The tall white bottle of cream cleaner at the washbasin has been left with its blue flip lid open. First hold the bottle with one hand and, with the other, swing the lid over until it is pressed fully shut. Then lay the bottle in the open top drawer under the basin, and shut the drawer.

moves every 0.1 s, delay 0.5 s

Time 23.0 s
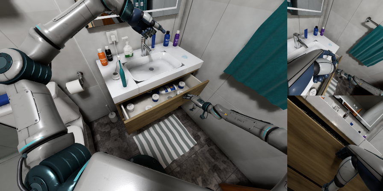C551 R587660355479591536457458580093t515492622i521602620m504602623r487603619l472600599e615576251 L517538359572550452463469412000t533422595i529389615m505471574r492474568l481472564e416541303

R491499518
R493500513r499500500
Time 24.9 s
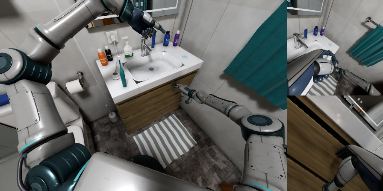C551 R573660380480591537457458580093t515492622i521602619m504604623r488604619l472600599e598581273 L517538359572550452463469412000t533422595i529389615m505471574r492474568l481472564e417541303

R518487467
R514491474
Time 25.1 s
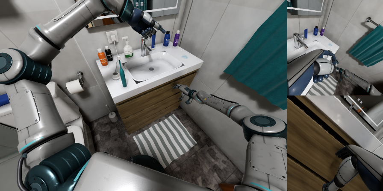C551 R574659378480591537457458580093t515492622i521602619m504604623r488604619l472600599e599580272 L517538359572550452463469412000t533422595i529389615m505471574r492474568l481472564e417541303

R509494483
R504497492
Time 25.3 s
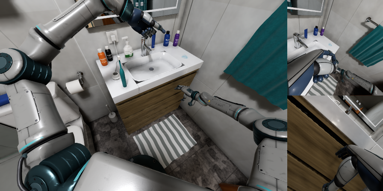C551 R577657373480591537458458580093t515492622i521602619m504604623r488604619l472600599e604578267 L517538359572550452463469412000t533422595i529389615m505471574r492474568l481472564e417541303

R501499498
hold
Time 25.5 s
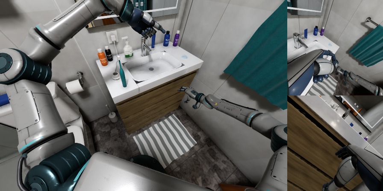C551 R581654366480591537458458580093t515492622i521602619m504604623r488604619l472600599e610575260 L517538359572550452463469412000t533422595i529389615m505471574r492474568l481472564e416541303

R500500500
L500500500
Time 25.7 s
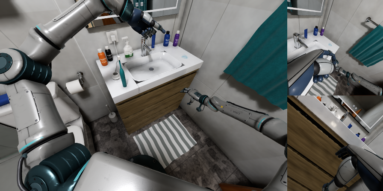C551 R584652361480591537458458580093t515492622i521602619m504604623r488604619l472600599e613572255 L517538359572550452463469412000t533422595i529389615m505471574r492474568l481472564e416541303

hold
hold
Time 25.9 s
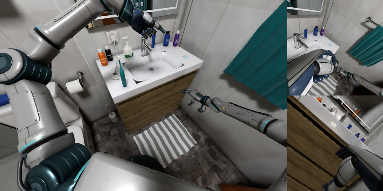C551 R584651359480591537458458580093t515492622i521602619m504604623r488604619l472600599e614571253 L517538359572550452463469412000t533422595i529389615m505471574r492474568l481472564e417541303

hold
hold
